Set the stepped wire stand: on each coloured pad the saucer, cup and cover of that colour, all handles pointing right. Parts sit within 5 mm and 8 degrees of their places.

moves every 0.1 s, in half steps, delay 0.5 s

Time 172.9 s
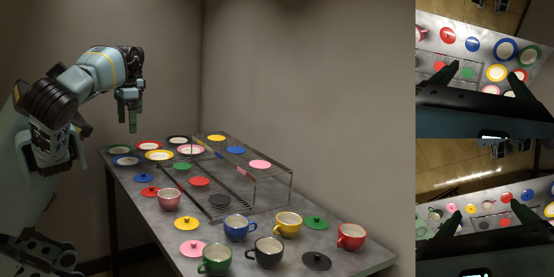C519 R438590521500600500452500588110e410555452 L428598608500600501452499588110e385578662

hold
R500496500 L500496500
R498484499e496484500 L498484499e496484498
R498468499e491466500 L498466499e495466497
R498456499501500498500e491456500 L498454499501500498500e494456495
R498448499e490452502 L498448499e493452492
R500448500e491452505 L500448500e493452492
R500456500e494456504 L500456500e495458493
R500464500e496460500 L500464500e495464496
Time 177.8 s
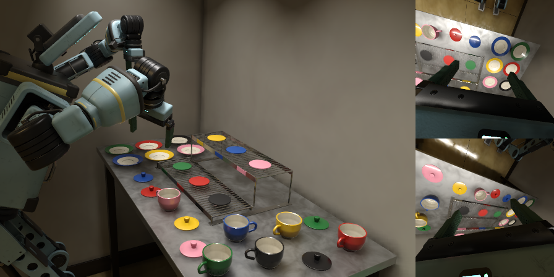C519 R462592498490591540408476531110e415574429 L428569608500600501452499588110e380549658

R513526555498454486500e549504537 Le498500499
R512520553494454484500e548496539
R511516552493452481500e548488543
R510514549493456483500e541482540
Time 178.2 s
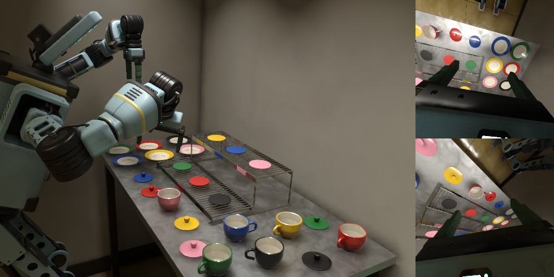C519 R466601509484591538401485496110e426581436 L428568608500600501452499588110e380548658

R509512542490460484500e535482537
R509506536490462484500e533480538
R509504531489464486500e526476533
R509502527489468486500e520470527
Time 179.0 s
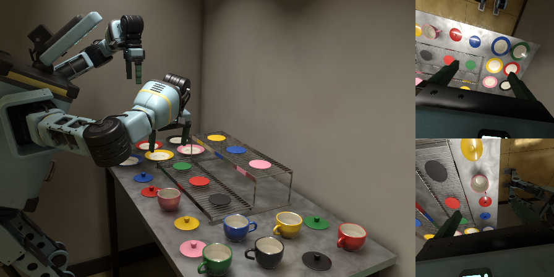C519 R470608528487598517423501437110e444576453 L428568608500600501452499588110e380548658

R505498507493484492500e504476515
R506498505495488493500
R505498503494490495500
R503496504495494497500
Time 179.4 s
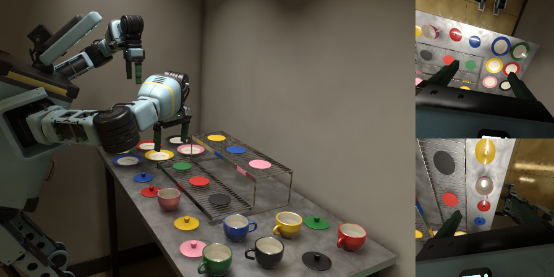C519 R472608532495600507437502422110e447570459 L428568608500600501452499588110e380548658

R501498503498496499500
hold
hold
R492506507501500498500
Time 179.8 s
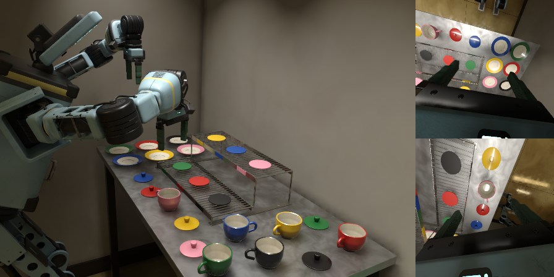C519 R474608534499600501446500416110e448567462 L428569608500600501452499588110e380548658

R483510516504500497460e497496496
R472518531507500495460
R460526545510500494460
R446534561515500492460
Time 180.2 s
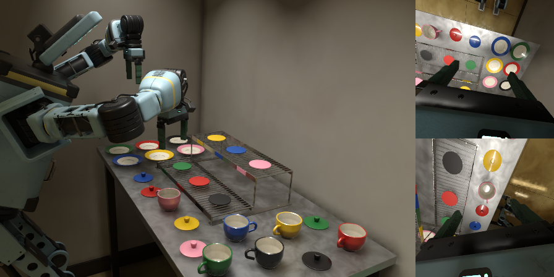C519 R474608534500600500448500415110e449566462 L428569608500600501452499588110e380548658

R437538570518500491460
R430542575519500489461e516504528
R430544577519500489500e519498538
R430542577519500489500
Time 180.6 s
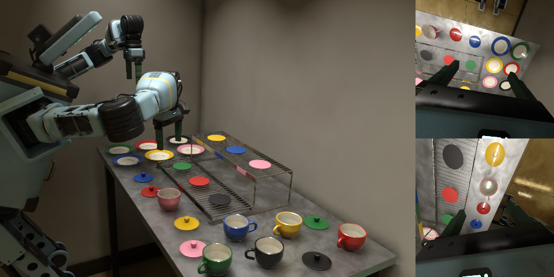C519 R468612540503600505448506415076e449567463 L428569608500600501452499588110e380548658

R430542575519500489500
R430542575519500489500
R430542575519500489500
R430540575517500488500e526512599
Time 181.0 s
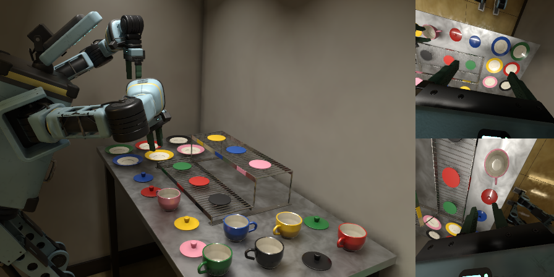C519 R453621556511598518448521417023e452568469 L428569608500600501452499588110e380548658

R430540575519500489500
R430540577519500489500
R430542575518500491500
R431540573519500489500
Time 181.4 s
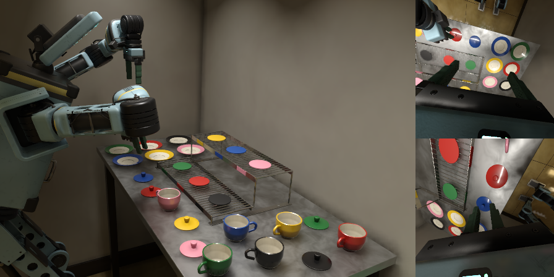C519 R437630572520593531451537421023e458570486 L428569608500600501452499588110e380548658

R429540573519500489500e476550628
R431538573519500489500e465548623
R433538570517500488500
R441532563516500490500
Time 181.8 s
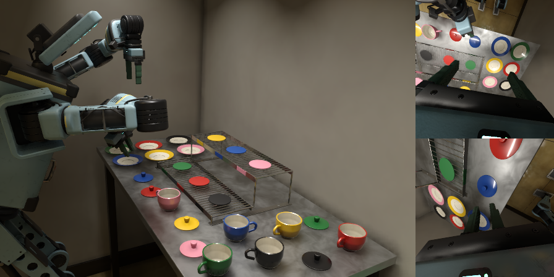C519 R422639589527586543454550427023e461577512 L428569608500600501452499588110e380548658

R451526552512500493500
R466518534509500495500
R479512521505500498500
R491506509
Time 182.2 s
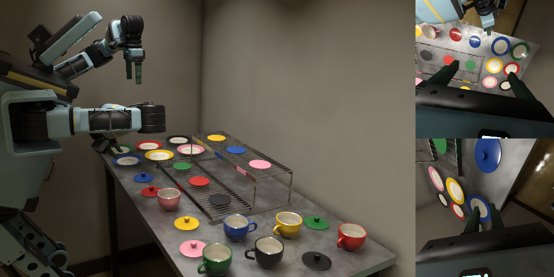C519 R406648604534577553459563434023e454589538 L428568608500600501452499588110e380548658

hold
hold
hold
hold
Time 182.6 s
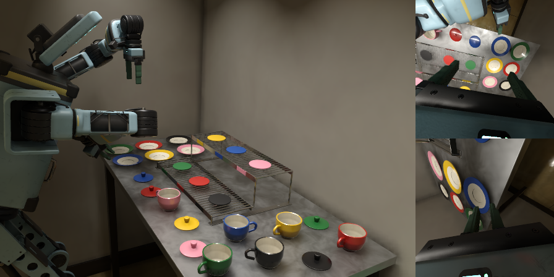C519 R398652613537572559461569439023e447595550 L428569608500600501452499588110e380548658

R502506501
R505514504501498498500
R507524508
R509530513
R513536520e496510503
R514538522
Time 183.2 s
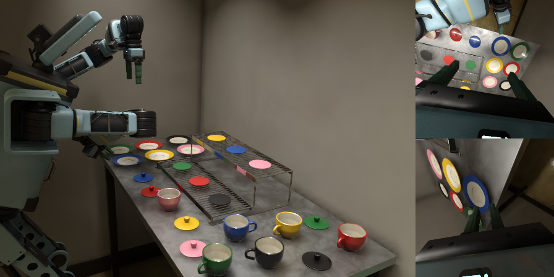C519 R398653613537572559461569439023e446596550 L428569608500600501452499588110e380548658

R517534524
R517528524
R516520523
R513512520
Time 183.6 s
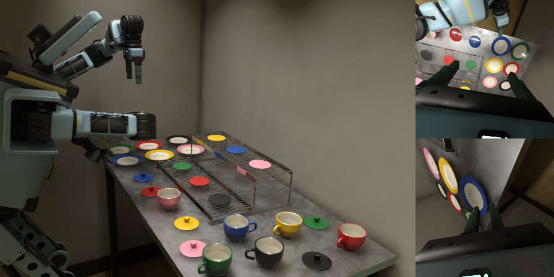C519 R400659616537572559462570439023e446598550 L428569608500600501452499588110e380548658

R509506513
R505502509
R502502505500500500477
hold
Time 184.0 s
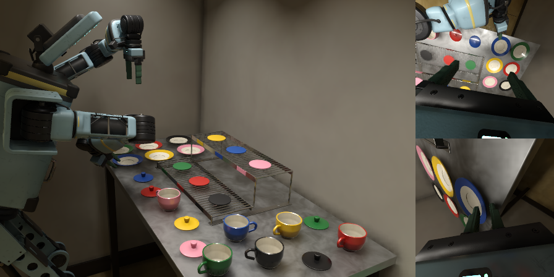C519 R404666621537572559462570439023e445601550 L428569608500600501452499588110e380548658

hold
hold
hold
hold
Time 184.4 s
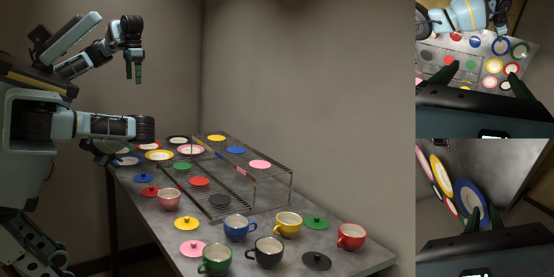C519 R405666623537572559462570439019e445601550 L428569608500600501452499588110e380548658

R500500500497498501500
R502494501498498499500
R503482504502500496500
R503470504506500496500
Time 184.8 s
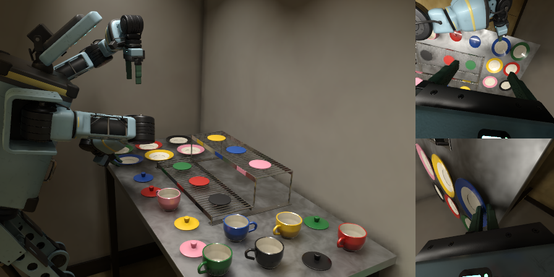C519 R405666624537570560463571440010e445601550 L428569608500600501452499588110e380548658

R506456505509500495500e506474501
R511444505511500492500e507466499
R523438502511502492500e511464490
R538434494512506493500e520462476
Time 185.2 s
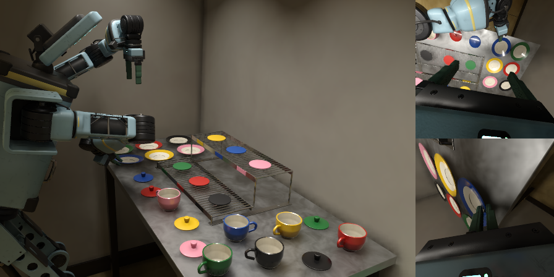C519 R405663624539568562464573442007e445600550 L428569608500600501452499588110e380548658

R556440485509508495500
R569444480506508496500
R584450474504510497500
R593454467501514498500
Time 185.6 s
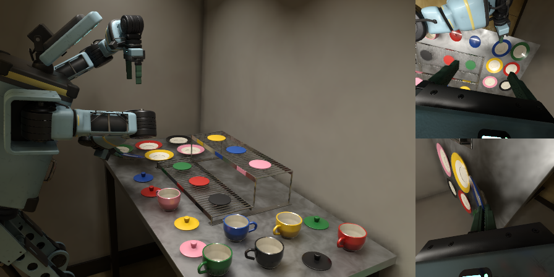C519 R408652625542561567468579448003e447594549 L428568608500600501452499588110e380548658

R597456465501514498500e529458427
R600456464501514498500e523456425
R600456464501514498500e517462424
R599454466501514498500e513466426
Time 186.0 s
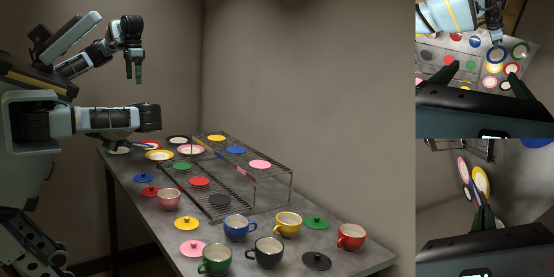C519 R423640621548556567467583454003e454586538 L428569608500600501452499588110e380548658

R597458465501514498500e510472429
R600460464501514498500e505474429
R601462465504514497500e501476434
R602472463501516498500
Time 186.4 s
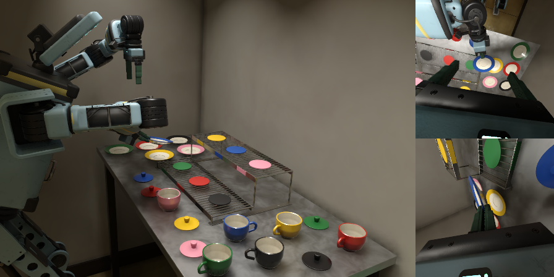C519 R445630614556556561463583458003e459577522 L428568608500600501452499588110e380548658

R601482462501514498500
R605484462501514498500
R606492460501516498500
R605494462502516496500
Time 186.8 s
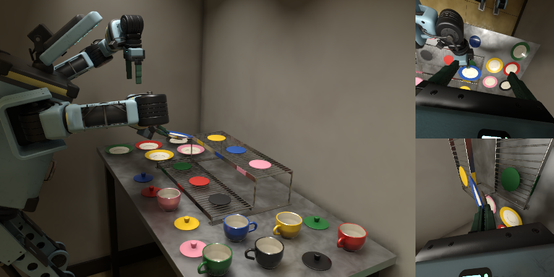C519 R467622606562555556459583463003e460571507 L428568608500600501452499588110e380548658

R601498462502514496500e498500477
R595500464504512497500
R579498469503510499500
R562498477501510498500
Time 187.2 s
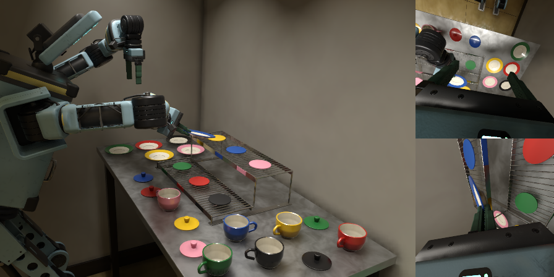C519 R490618598568555549456584468003e460571497 L428569608500600501452499588110e380548658

R543498485
R527500491501504498500
hold
R504500497
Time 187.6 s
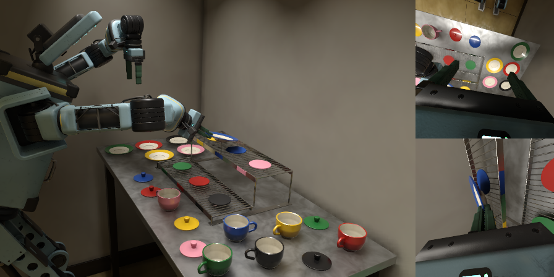C519 R511619591573553543454585473003e460572493 L428569608500600501452499588110e380548658

hold
hold
R503502504
R508506506
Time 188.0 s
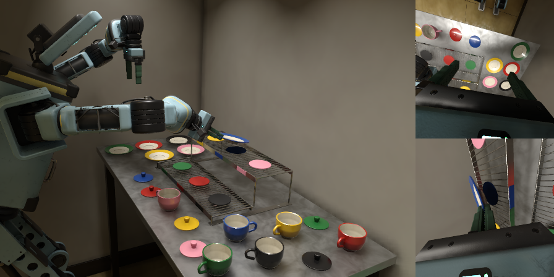C519 R517619589575553540454585475003e460573493 L428569608500600501452499588110e380548658

R513512511
R516518512
R516524512500500500500
R513528511
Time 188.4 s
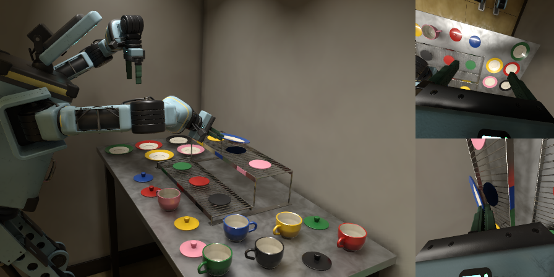C519 R518619589575553540454585475003e460573493 L428569608500600501452499588110e380548658

R506528505499500502500
R499530502
R496528498496500503500e501502507
R495530496495500506500
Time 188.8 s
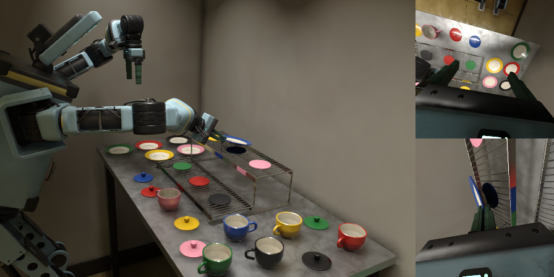C519 R521623591575553540453585475003e461575497 L428569608500600501452499588110e380548658

R497526496
R499524497497500507513
hold
hold
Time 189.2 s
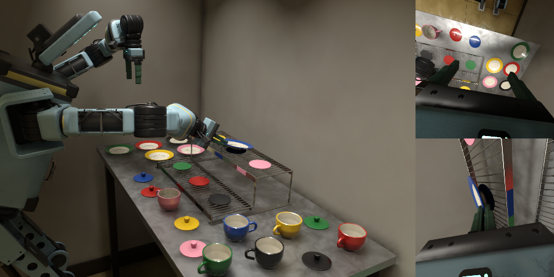C519 R522628592575552540454585475004e461578499 L428569608500600501452499588110e380548658

hold
R500502500499500502500
hold
hold
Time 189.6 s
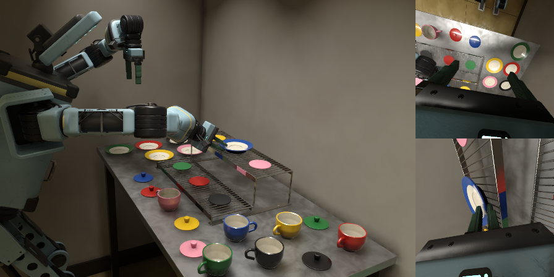C519 R521631591574555539452584474018e461578499 L428569608500600501452499588110e380548658

R495498497
R489492495
R482482491
R473472491499498502500
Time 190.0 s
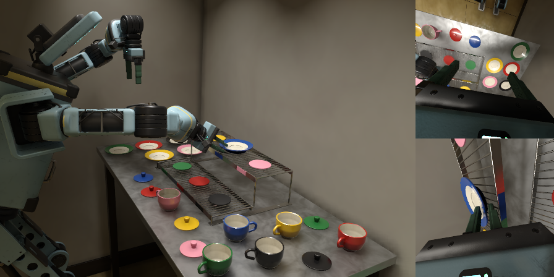C519 R521631592573556539451583474017e461578499 L428569608500600501452499588110e380548658

R456472499498494504500
R441478507496490503505
R427492522496482505500
R416506537493474505500e499486506
R406518548492470507500e500486518
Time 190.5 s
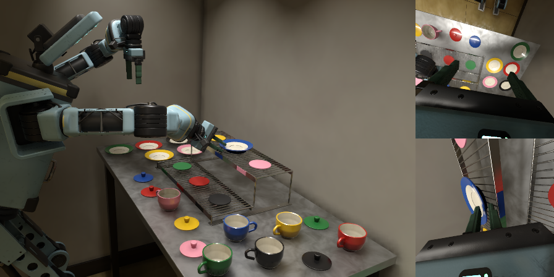C519 R518629590573556539451583473018e461576496 L428569608500600501452499588110e380548658

R401524552492468507500
R399528553493468505500
R399530553495466506500
R399526553496466505500e502502537
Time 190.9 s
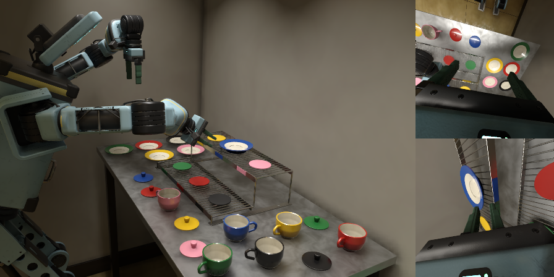C519 R504625593567559545452581466023e460573494 L428569608500600501452499588110e380548658

R399524553496466503500e501500545
R399526553496466503500
R400526551498466504500
R400526551498466504500
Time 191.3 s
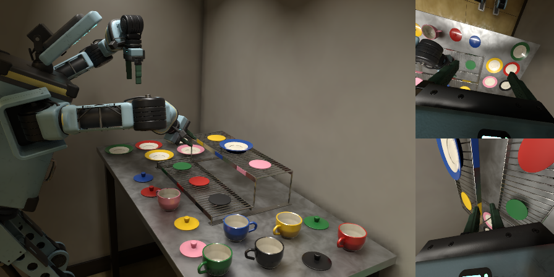C519 R482631604552565556459576450023e461573500 L428569608500600501452499588110e380548658

R400524551499466502500
R397524552501466503500e493514556
R398526551503466504500e490516557
R400524551504466502500
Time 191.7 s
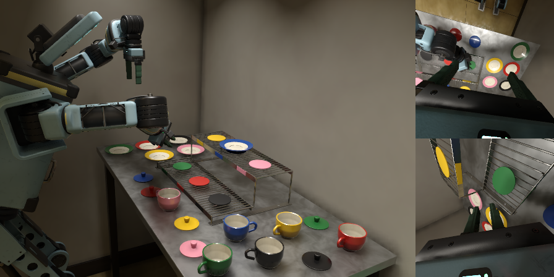C519 R460636615535567565471574439023e461574510 L428568608500600501452499588110e380548658

R396526550504466500500
R399522549504466500500
R401522548506466501500
R412520544506470501500
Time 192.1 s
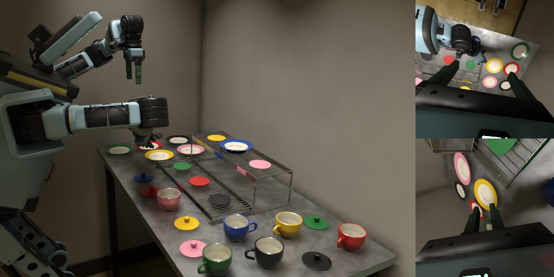C519 R437641626515568572486573434023e459578523 L428568608500600501452499588110e380548658

R425518535506476501500
R448512524504484500500
R469506514503490499500
R484502506502494501500
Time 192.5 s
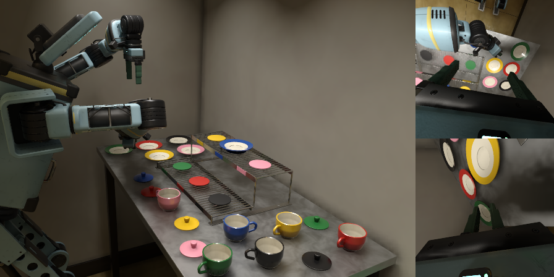C519 R415647637496565576504576435023e455584536 L428569608500600501452499588110e380548658

R495502502
R502500501500500500500
hold
R500500500
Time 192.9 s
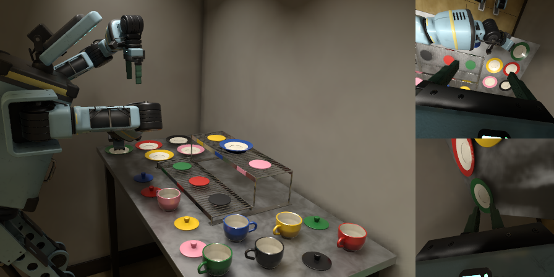C519 R400650644484562576513578439023e451587544 L428569608500600501452499588110e380548658

R499506502
R500514504
R500524509
R498534513
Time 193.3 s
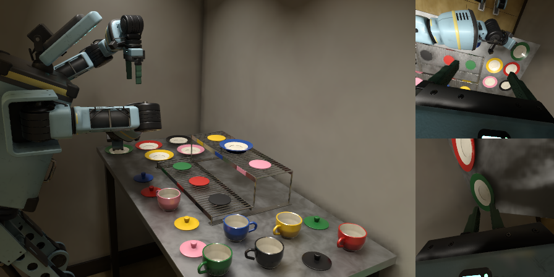C519 R399650644482562576514579440023e451588544 L428569608500600501452499588110e380548658

R496540518
R494542522
R494536526
R493528528
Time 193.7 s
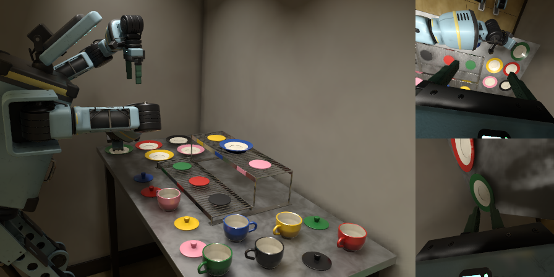C519 R399652645482562576514578440023e450590545 L428569608500600501452499588110e380548658

R494520526
R496512522
R497506516
R497504510
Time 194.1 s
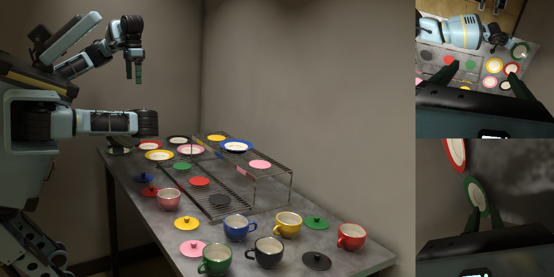C519 R398661649482562576514578440023e447597549 L428569608500600501452499588110e380548658

hold
hold
R500498500500500500477
hold
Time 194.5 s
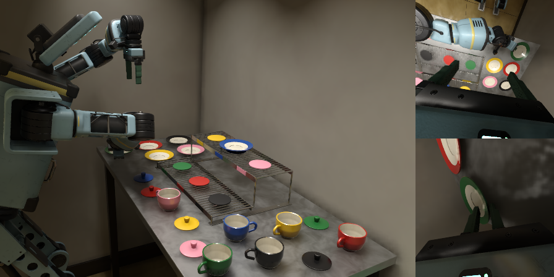C519 R397665655482562576514579440023e443599553 L428569608500600501452499588110e380548658

hold
hold
hold
hold
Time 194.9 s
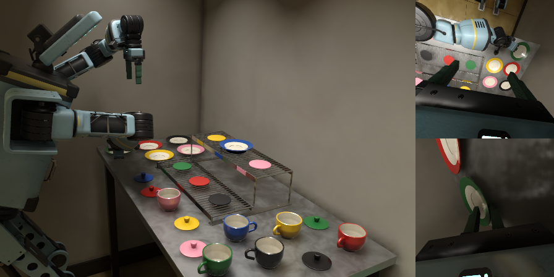C519 R397665655482562576514578440023e443599553 L428569608500600501452499588110e380548658

R500500500500500500500
R499494502502500501500
R498482504502500501500
R499470506504502500500
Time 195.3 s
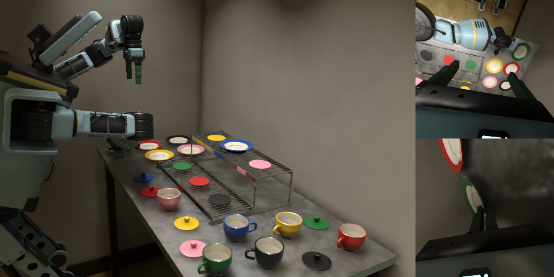C519 R397664656482561577514579441006e443600553 L428569608500600501452499588110e380548658

R503458504506502501500
R509448500506502501500e514472489
R524448487504508500500e521472479
R538458472504512502500e527484462
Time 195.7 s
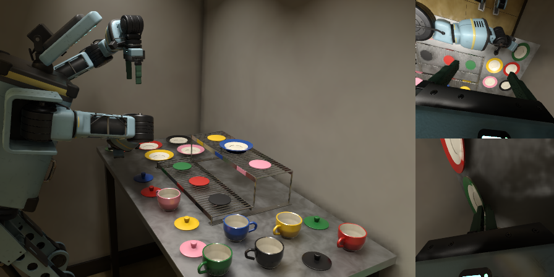C519 R397662656482559579513581443005e444601552 L428569608500600501452499588110e380548658

R558470454502518501500
R571482441500522500500
R580492432499526502500
R584496427499528502500
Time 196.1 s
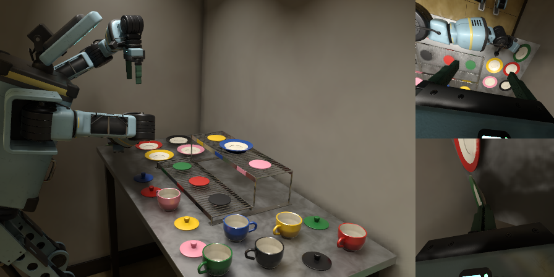C519 R398653656483555582512583446003e447596549 L428569608500600501452499588110e380548658

R587498426498528499500
R587496426500528500500e521500419
R588496425501528498500e516500417
R588496425501528498500e511502417
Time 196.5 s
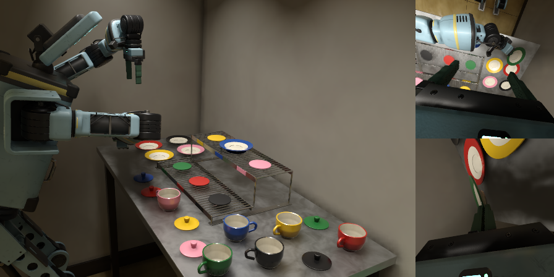C519 R411648646495555583503583445003e454596535 L428569608500600501452499588110e380548658

R588496425503528499500e507500417
R586498424503528499500
R586496424503528499500
R579496429503526499500
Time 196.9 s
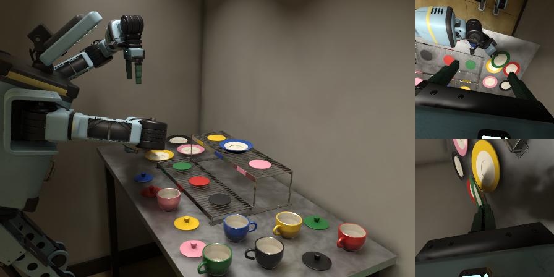C519 R431647629513556582491583444003e459597517 L428569608500600501452499588110e380548658

R570496438503522499500
R557496450503518499500
R539498465503514499500
R524498478501508498500
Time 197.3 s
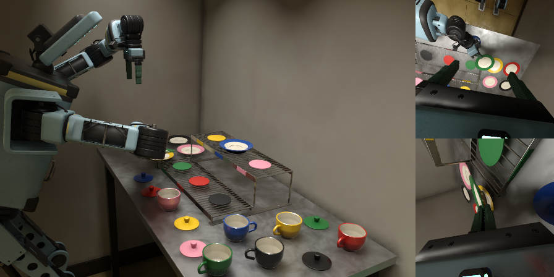C519 R450646613531555577480583448003e460597499 L428569608500600501452499588110e380548658

R511498490501504498500e499494493
hold
hold
hold
